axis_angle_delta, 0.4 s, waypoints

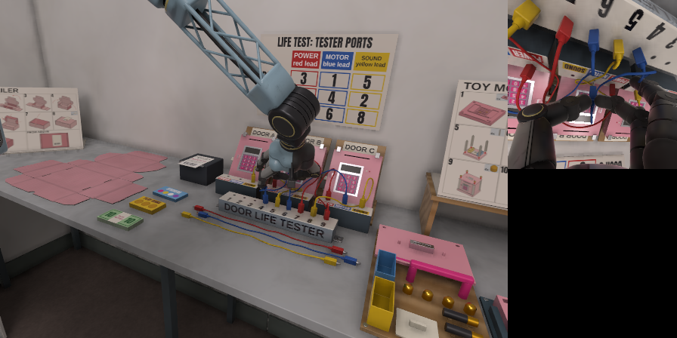R 695 520 103, 28 58 -76, -91 41 -2, 3, tips 0 -13 157, 30 73 179, 0 13 162, -30 95 176. Base. Camera 375 -188 402, 27 90 -34, 96 -27 5

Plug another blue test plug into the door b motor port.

position: -0.2 -0.1 -1.3; rotation: -0.07 -0.03 -1.00 0.5; gripper: 0.0; thumb: 0.0 1.3 -0.8; index: 0.0 0.0 0.0; middle: 0.0 -2.5 -1.7; ring: 0.0 0.0 0.0
base: 0.0 0.0 0.0
